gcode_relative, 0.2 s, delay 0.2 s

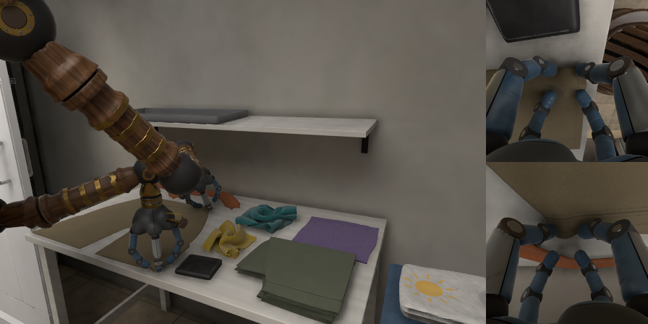R 829 -93 30, 45 0 -89, 63 70 32, 44, tips 0 -33 179, 33 1 179, 0 31 179, -32 0 179. L 389 -209 20, 1 1 -100, -71 -70 -1, 49, tips 0 31 179, 33 0 179, 1 -37 179, -33 0 179. Base. Camera -260 -855 545, 85 45 -25, 46 -89 -3

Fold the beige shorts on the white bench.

T1 G91 G1 X-2.7 Y-0.2 Z-1.6 A0.0 B0.0 C0.0 S28.1
T1 M100 (thumb) 0.0 3.3 -0.2
T1 M100 (index) -2.9 -0.6 0.0
T1 M100 (middle) 0.0 -3.4 0.1
T1 M100 (ring) 2.9 0.0 0.1
T2 G91 G1 X0.6 Y0.5 Z0.9 A0.0 B0.0 C0.0 S41.5
T2 M100 (thumb) 0.0 -3.0 0.1
T2 M100 (index) -1.6 0.9 0.8
T2 M100 (ring) 2.7 -0.3 -0.1
